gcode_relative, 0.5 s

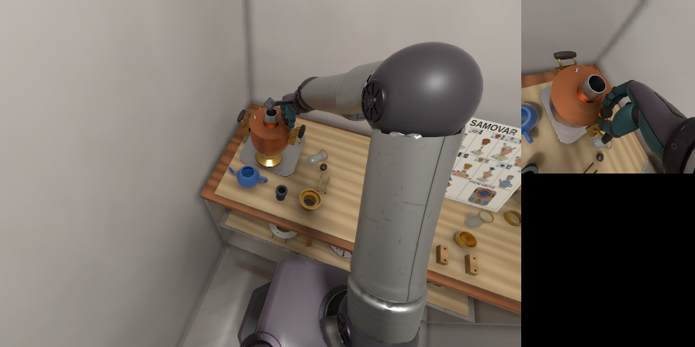R 567 289 254, -1 -2 -100, 85 52 -2, 29, tips 15 24 124, 24 68 125, 6 69 125, -10 40 63, -22 39 57. Base. Camera 6 179 857, 48 18 -86, 35 -94 0

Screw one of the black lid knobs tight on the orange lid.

G91 G1 X0.7 Y0.7 Z1.3 A0.2 B-0.4 C4.0 S28.8
M100 (ring) 0.1 0.4 2.3
M100 (little) -0.5 -0.1 1.5
